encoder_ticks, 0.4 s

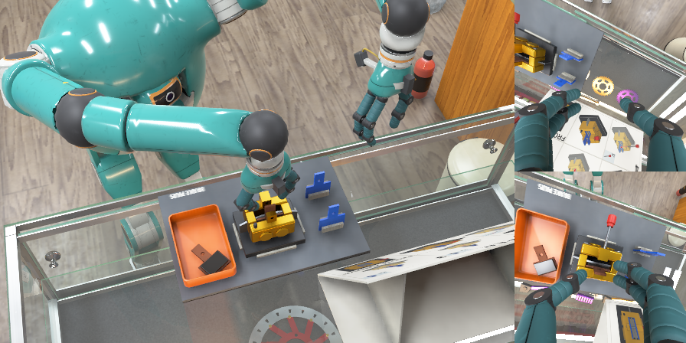R joints 140 30 -96 48 -47 97 136, 552 26 133, -15 13 -98, -1 99 13, 37, tips 0 -27 145, 12 27 146, -12 26 147. L joints 151 73 -111 77 -55 87 124, 570 270 180, 14 -14 -98, -7 99 -15, 56, tips 0 37 146, 12 -36 147, -12 -36 147. Torso joints 408. Camera 1065 -325 1054, -50 32 -81, 55 83 -1
3638,2386,956,2593,1515,3151,3599,37,0,-27,145,12,27,146,-12,26,147,3765,2883,780,2924,1423,3038,3458,56,0,37,146,12,-36,147,-12,-36,147,408

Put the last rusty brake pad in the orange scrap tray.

3632,2391,955,2606,1512,3138,3602,31,0,-22,145,12,22,146,-12,21,147,3765,2882,780,2924,1424,3038,3458,56,0,37,146,12,-36,147,-12,-36,147,408
